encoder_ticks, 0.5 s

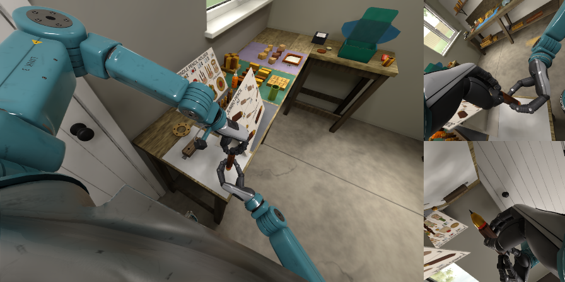R joints 4 12 -47 88 142 -28 129, 378 89 170, 86 47 22, -47 88 -2, 17, tips 17 29 124, 24 62 125, 7 61 125. L joints 102 44 -118 125 61 -37 37, 384 88 244, -1 1 -100, -54 84 2, 12, tips 16 -33 124, 24 -60 125, 6 -61 125. Torso joints 419. Base. Head 25 53. Camera 102 32 667, 54 25 -80, 42 -91 0
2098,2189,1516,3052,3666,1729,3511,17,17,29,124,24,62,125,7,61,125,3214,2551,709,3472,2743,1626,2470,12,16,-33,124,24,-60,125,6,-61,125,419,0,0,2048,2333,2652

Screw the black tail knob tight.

2098,2190,1516,3051,3669,1728,3508,3,17,50,117,22,51,122,6,53,121,3154,2524,791,3298,3311,1576,1587,0,18,-52,118,22,-52,122,6,-52,121,420,0,0,2048,2332,2651
